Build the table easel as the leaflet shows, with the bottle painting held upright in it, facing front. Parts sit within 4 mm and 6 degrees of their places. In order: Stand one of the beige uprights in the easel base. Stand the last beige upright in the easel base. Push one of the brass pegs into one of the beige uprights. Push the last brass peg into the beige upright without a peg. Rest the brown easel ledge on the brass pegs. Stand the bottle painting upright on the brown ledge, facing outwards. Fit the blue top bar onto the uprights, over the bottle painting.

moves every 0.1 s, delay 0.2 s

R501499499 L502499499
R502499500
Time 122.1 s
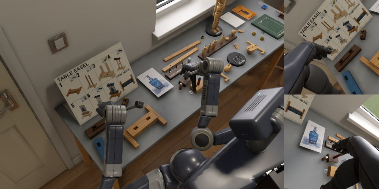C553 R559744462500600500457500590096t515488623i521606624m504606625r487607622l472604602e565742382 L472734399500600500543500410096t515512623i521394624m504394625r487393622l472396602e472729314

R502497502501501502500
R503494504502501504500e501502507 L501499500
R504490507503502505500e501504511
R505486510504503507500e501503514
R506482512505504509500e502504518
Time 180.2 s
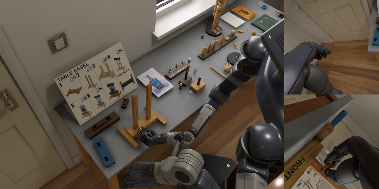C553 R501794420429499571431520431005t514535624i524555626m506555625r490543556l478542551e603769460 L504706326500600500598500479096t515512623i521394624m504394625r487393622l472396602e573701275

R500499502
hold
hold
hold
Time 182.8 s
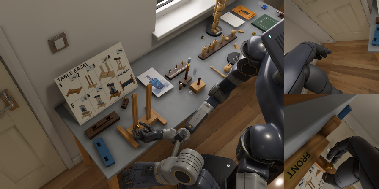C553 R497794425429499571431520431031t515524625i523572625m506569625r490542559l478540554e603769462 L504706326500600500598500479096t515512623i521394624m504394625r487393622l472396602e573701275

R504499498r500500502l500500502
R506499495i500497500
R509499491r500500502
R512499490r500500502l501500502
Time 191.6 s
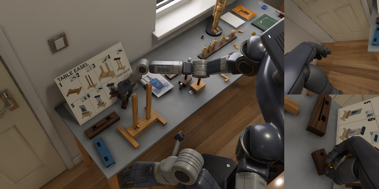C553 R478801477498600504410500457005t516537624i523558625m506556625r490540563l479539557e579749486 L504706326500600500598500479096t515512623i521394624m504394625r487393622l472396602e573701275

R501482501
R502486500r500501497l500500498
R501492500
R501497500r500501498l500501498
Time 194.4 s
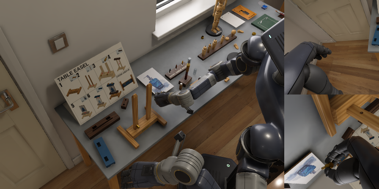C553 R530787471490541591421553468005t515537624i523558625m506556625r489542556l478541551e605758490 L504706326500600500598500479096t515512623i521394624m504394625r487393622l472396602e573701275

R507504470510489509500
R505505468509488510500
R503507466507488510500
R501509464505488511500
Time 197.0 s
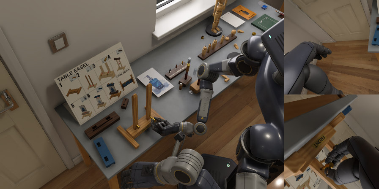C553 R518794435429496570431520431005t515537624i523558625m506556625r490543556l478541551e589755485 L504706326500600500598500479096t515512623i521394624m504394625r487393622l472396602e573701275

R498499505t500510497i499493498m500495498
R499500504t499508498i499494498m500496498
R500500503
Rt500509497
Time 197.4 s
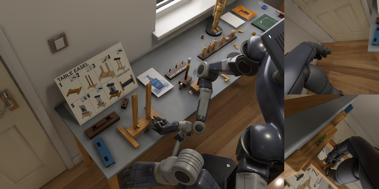C553 R517794437429496570431520431006t514536624i524557625m507556625r490543556l478541551e588755486 L504706326500600500598500479096t515512623i521394624m504394625r487393622l472396602e573701275

Ri499495498
R501499500
hold
hold
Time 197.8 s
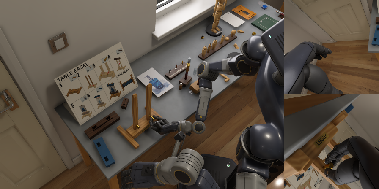C553 R517794437429496570431520431006t514536624i524557625m507556625r490543556l478541551e588754486 L504706326500600500598500479096t515512623i521394624m504394625r487393622l472396602e573701275

R500500501
R499500503
R498499505
R497499506
R496499506t502509497
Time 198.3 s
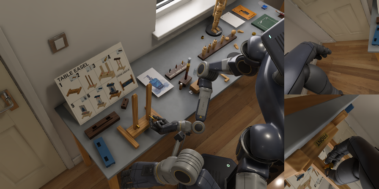C553 R516794437429496570431520431006t514536624i524557625m507556625r490543556l478541551e588754487 L504706326500600500598500479096t515512623i521394624m504394625r487393622l472396602e573701275

R496500506
R498500504
R499499503
hold
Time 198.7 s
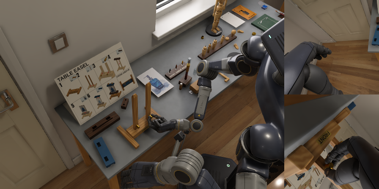C553 R514794440429496570431520431006t515536624i524557625m507556625r490543556l478541551e588753488 L504706326500600500598500479096t515512623i521394624m504394625r487393622l472396602e573701275

hold
Rt501511497i499494498
hold
R500500502m499495498
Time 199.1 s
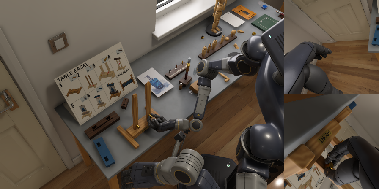C553 R514794440429496570431520431006t515536624i524557625m507556625r490543556l478541551e588753488 L504706326500600500598500479096t515512623i521394624m504394625r487393622l472396602e573701275

Ri498493498
Rt502512496
Rt502513496
Rm500495498
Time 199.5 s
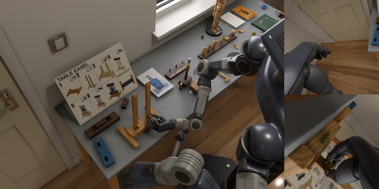C553 R514794440429496570431520431005t515536624i524557625m506556625r490543556l478541551e588753488 L504706326500600500598500479096t515512623i521394624m504394625r487393622l472396602e573701275

Ri499493497
hold
Rt501508497i499495498m500497498
Rt500501500i499499500m500499500
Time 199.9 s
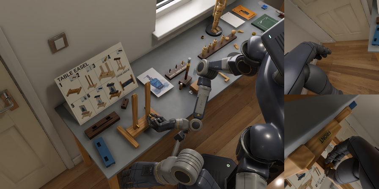C553 R514794440429496570431520431005t515536624i524557625m506556625r490543556l478541551e588753488 L504706326500600500598500479096t515512623i521394624m504394625r487393622l472396602e573701275

Rt500499500i499501500m500501500
Rt500498500i500503500m500503500
Rt500497500i500504500m500504500
Rt500494500i500506500m500507500r500499501l500499501
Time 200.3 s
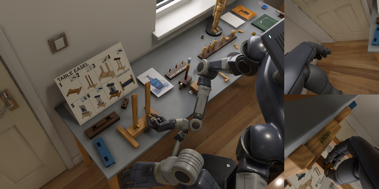C553 R514794440429496570431520431008t515535625i524558625m506557625r490543556l478541551e588753488 L504706326500600500598500479096t515512623i521394624m504394625r487393622l472396602e573701275

Rt500491500i500511500m500510500r500500503l501499504
Ri500511500r500499504l500499503
Ri500507500l501499506
Ri500501500r500497504
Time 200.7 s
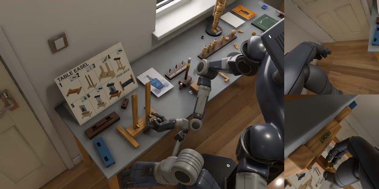C553 R514794440429496570431520431025t515527624i524568625m506567625r490543558l478540554e588753488 L504706326500600500598500479096t515512623i521394624m504394625r487393622l472396602e573701275

R502500499i500498500r500498504l501499504
R505500496r500499505
R510498494r500500502
R516495491499501499500r500500502
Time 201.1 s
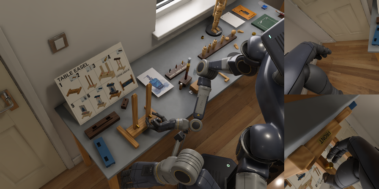C553 R514794440429496570431520431030t514525624i524570625m506569625r490540564l479539559e588753488 L504706326500600500598500479096t515512623i521394624m504394625r487393622l472396602e573701275

R520490495497503498500
R521483508496505497500
R519478521494506495500
R517475531493507494500
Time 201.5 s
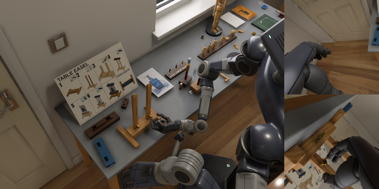C553 R521791438431500572430520432030t514525624i524570625m506569625r490540566l479539559e590754488 L504706326500600500598500479096t515512623i521394624m504394625r487393622l472396602e573701275

R516473537492508494500
R514472539492508494500
R512471539492508494500
R511470538491509494500
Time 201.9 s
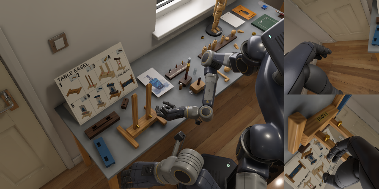C553 R528780452439514578425520437030t514525624i524570625m506569625r490540566l479539559e594747499 L504706326500600500598500479096t515512623i521394624m504394625r487393622l472396602e573701275

R510470536491509495500
R509472532493507496500
R508476527495505497500
R508482521496504498500
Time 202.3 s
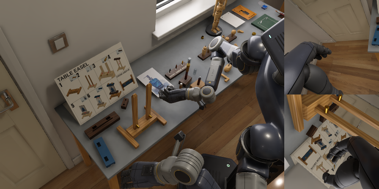C553 R533768469451530582419519445030t514525624i524570625m506569625r490540566l479539559e604735512 L504706326500600500598500479096t515512623i521394624m504394625r487393622l472396602e573701275

R506487515
R504492509
R502496504500500500500
R502498502
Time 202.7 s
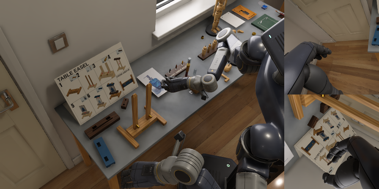C553 R536761477455535582417519447030t514525624i524570625m506569625r490540566l479539559e613726518 L504706326500600500598500479096t515512623i521394624m504394625r487393622l472396602e573701275

R501499501
hold
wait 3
R502500499
hold
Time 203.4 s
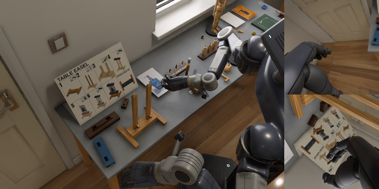C553 R536760478455535582417519447030t514525624i524570625m506569625r490540566l479539559e614725518 L504706326500600500598500479096t515512623i521394624m504394625r487393622l472396602e573701275

hold
hold
B501501497
B507505486
B516512469
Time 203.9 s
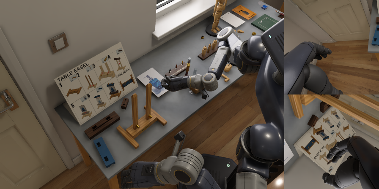C553 R536760477455535582417519447030t514525624i524570625m506569625r490540566l479539559e614725518 L504706326500600500598500479096t515512623i521394624m504394625r487393622l472396602e573701275

B524518453
B530522442
B532524438
B531524439
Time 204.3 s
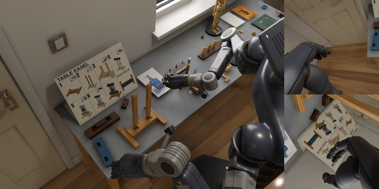C553 R538760482463535586413518455030t514525624i524570625m506569625r490540566l479539559e618725516 L493705334500600500596500471096t515512623i521394624m504394625r487393622l472396602e555701277

B527520447
R504499501 B521515459
B512509476
hold
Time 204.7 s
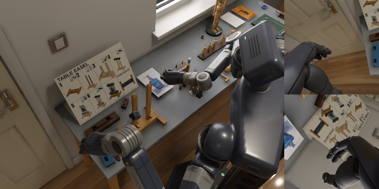C553 R538760490479535591406519471030t514525624i524570625m506569625r490540566l479539559e625725508 L467706353501600500589499454096t515512623i521394624m504394625r487393622l472396602e520701285

hold
hold
hold
hold
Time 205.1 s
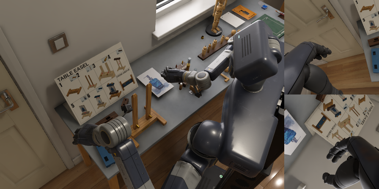C553 R539760492483535592405519475030t514525624i524570625m506569625r490540566l479539559e626725507 L463706358500600500587500450096t515512623i521394624m504394625r487393622l472396602e512701288

hold
hold
hold
hold
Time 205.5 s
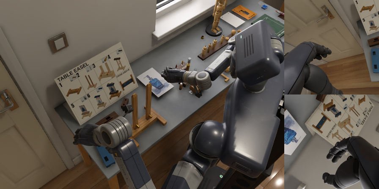C553 R539760492483535592405519475030t514525624i524570625m506569625r490540566l479539559e626725507 L462706358500600500587500450096t515512623i521394624m504394625r487393622l472396602e512701288

hold
hold
Li501500500r500505501
Lm501500500r500528499l501515506
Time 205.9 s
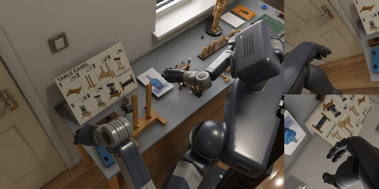C553 R539760492483535592405519475030t514525624i524570625m506569625r490540566l479539559e626725507 L463706358500600500587500450096t515512623i521394624m504394625r487393622l472396602e512701288

Li502500500m502500500r501560477l505546502
Lr502557452l507562477
Lr505530449l506545454
Ll504516459
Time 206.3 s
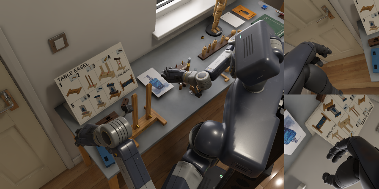C553 R539760492483535592405519475030t514525624i524570625m506569625r490540566l479539559e626725507 L463706358500600500587500450096t515512623i522395624m505394625r485430618l473417609e512701288

Lr500500490l501500482
Ll501500497
L500501501t500494501i500510501m500507500r500500499l500499497
L499504505501501500500t500488501i500515501m500512500l500499497
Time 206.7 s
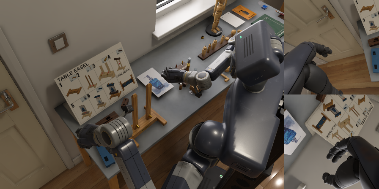C553 R539760492483535592405519475030t514525624i524570625m506569625r490540566l479539559e626725507 L463706358500600500587500450096t515512623i523394624m506394625r490460567l479462562e512701288

L496511510502502499500t500488501m500512500
L492521517503502498500t500494500m500505500
L488529521503503498500t500496500m500505500
L487536524504504498500t500494500i500503500m500503500r500500499e493523511
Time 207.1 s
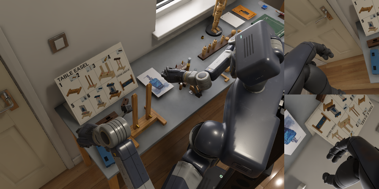C553 R539760492483535592405519475030t514525624i524570625m506569625r490540566l479539559e626725507 L462708360501600502586500449080t515501624i523409625m506405625r490460566l479461560e511703289

L487539525505504497500t500498500i501500500m500501500r500500499e495526511
L487540524505504497500m500501500r500501500e495527513
L488541525505504498500i500499500r500500501e496527515
L488541526505504498500e496526516
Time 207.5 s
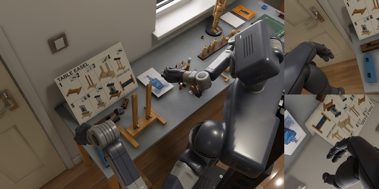C553 R539760492483535592405519475030t514525624i524570625m506569625r490540566l479539559e626725507 L456724371506600507583499444071t515496624i523411625m506409625r490460566l479461560e507713294

L488540526504505497500e495523517
L488539527504505497500e495522519
L489539529505504497500e495520520
L490539529505504497500
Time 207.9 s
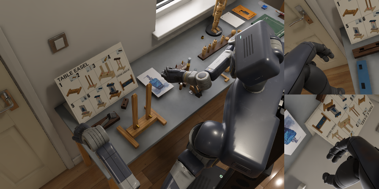C553 R539760492483535592405519475030t514525624i524570625m506569625r490540566l479539559e626725507 L450740381510599513579500439072t515497624i524410625m506410625r490460566l479461560e505724301

L490538529504504497500
L490537531504504497500
L491537532504504497500
L491536533504504497500e492509527
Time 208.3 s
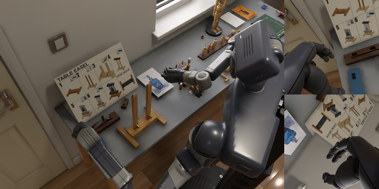C553 R539760492483535592405519475030t514525624i524570625m506569625r490540566l479539559e626725507 L444760396518597519574499433072t515497624i523410625m506410625r490460567l479461560e502733311

L492535533504504497500e491507529
L492535533504504497500e492507533
L493534532504504497500e493506535
L495531529504503497500e494505534
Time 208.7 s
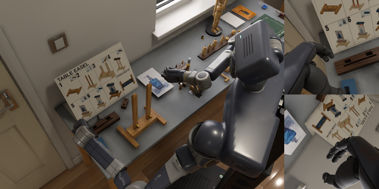C553 R539760492483535592405519475030t514525624i524570625m506569625r490540566l479539559e626725507 L440777411525594523569499428072t515497624i523410625m506410625r490460567l479461560e498737323

L496527524503502498500e496504531
L497522516502501499500e497502525
L499517510502501499500e499502518
L500511505
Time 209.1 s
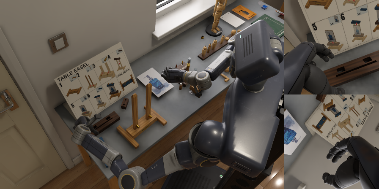C553 R539760492483535592405519475030t514525624i524570625m506569625r490540566l479539559e626725507 L437791424531591526565499424072t515497624i523410625m506410625r490460567l479461560e495740338

L500506502
hold
hold
hold
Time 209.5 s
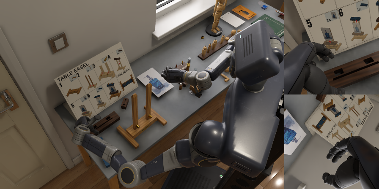C553 R539760492483535592405519475030t514525624i524570625m506569625r490540566l479539559e626725507 L437797427532591527565500424072t515497624i523410625m506410625r490460567l479461560e495740343

hold
hold
hold
L502498499
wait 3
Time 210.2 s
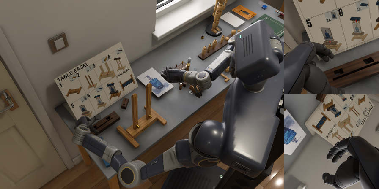C553 R539760492483535592405519475030t514525624i524570625m506569625r490540566l479539559e626725507 L437797427532591528565500424072t515497624i523410625m506410625r490460567l479461560e495740343

L501503499
L501507499
L501512500
L500517500t500495500i500504500m500504500
L500517499i500505500m500505500
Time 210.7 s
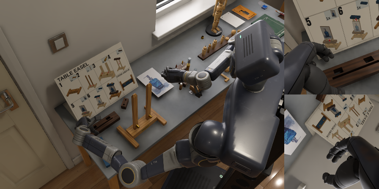C553 R539760492483535592405519475030t514525624i524570625m506569625r490540566l479539559e626725507 L437799427532591527565500424072t515497624i523410625m506410625r490460567l479461560e496741344

L501514499t500495500i500505500m500505500
L501509499t500495500i500505500m501505500
L501504499t500495500i500505500m501505500
L501501499t500495500i500505500m500505500
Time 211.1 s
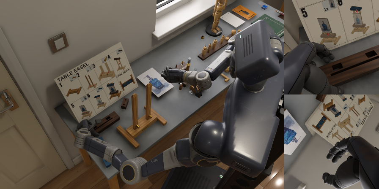C553 R539760492483535592405519475030t514525624i524570625m506569625r490540566l479539559e626725507 L437806427532591527565500424063t515492624i523414625m506414625r490460567l479461560e497742347

Lt500496500i500505500m500505500
Lt500496500i500505500m500505500
Lt500501500i501500500m500501500
Lt501483498i500507499m500507498r500500498l500500499
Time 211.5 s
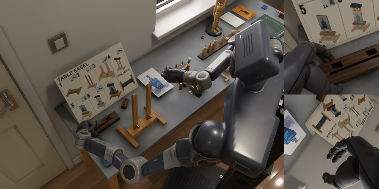C553 R539760492483535592405519475030t514525624i524570625m506569625r490540566l479539559e626725507 L437807427532591527565500424052t515487624i523420625m506420625r490460567l479461560e497743348

Lt502466492i499515498m499514496r500500497l501500497
Lt504455485i498522495m499521493r500500497
Lr500500497l501499497
Lt504456484i497525494m499524492r500500497
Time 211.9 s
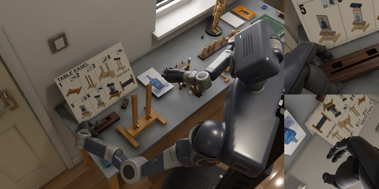C553 R539760492483535592405519475030t514525624i524570625m506569625r490540566l479539559e626725507 L437807427532591527565500424047t515484624i524422625m506422625r490460564l479461558e497743348

L501496499r500500497l500500498
L501493499i498525494r500500497l500500498
L501487499
L501482500r500499497l500499498
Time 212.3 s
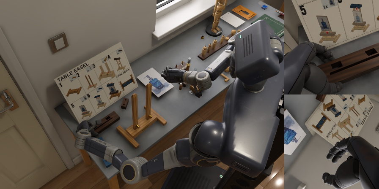C553 R539760492483535592405519475030t514525624i524570625m506569625r490540566l479539559e626725507 L437807427532591527565500424046t515484624i523422625m505422625r490460561l479460555e497743348

L501482500
L501487499
L501493499t505455483r500499498l500499498
hold
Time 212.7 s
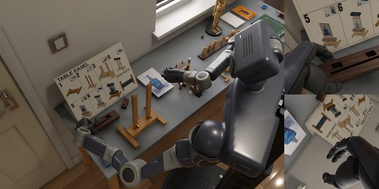C553 R539760492483535592405519475030t514525624i524570625m506569625r490540566l479539559e626725507 L437800427532591527565500424046t515484624i524422625m506423625r490459558l479459553e496742345

hold
L501492499r499498499e496495498
L502484500
L504471500
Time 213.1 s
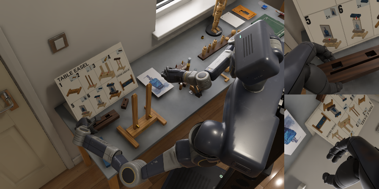C553 R539760492483535592405519475030t514525624i524570625m506569625r490540566l479539559e626725507 L437799427532591527565500424046t515484624i524422625m506422625r490458556l478458551e496742344

L507460501
L509452502
L512449503500500499500e492484487
L516448503501500498500e491482488
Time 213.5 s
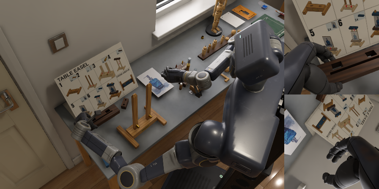C553 R539760492483535592405519475030t514525624i524570625m506569625r490540566l479539559e626725507 L439785428532591527565500424046t515484624i524422625m506422625r490457555l478458551e495739339

L518448503e493484490
L520450503501500498500e494485491
L522451502501499498500e493484492
L525451502502499498500e494484493
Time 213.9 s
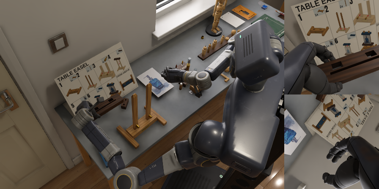C553 R539760492483535592405519475030t514525624i524570625m506569625r490540566l479539559e626725507 L445763429533590528565500424046t515484624i524422625m506422625r490457555l478458551e492732333

L526452501502500498500e494483494
L529454501501500498500
L531455500501500498500
L533457498501500498500
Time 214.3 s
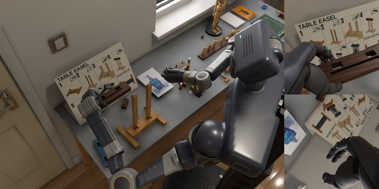C553 R539760492483535592405519475030t514525624i524570625m506569625r490540566l479539559e626725507 L456742430534589530566500425046t515484624i524422625m506422625r490457555l478458551e489725329

L536460496501500498500
L539464494502500498500e497484494
L541469492
L541478489501500499500
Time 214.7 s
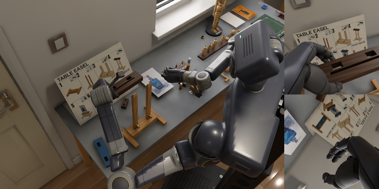C553 R539760492483535592405519475030t514525624i524570625m506569625r490540566l479539559e626725507 L471723430536588531566500425046t515484624i524422625m506422625r490457555l478458551e487718327

L538488489
L529499491501500499500
L519507493e505505492
L511509495500500499500
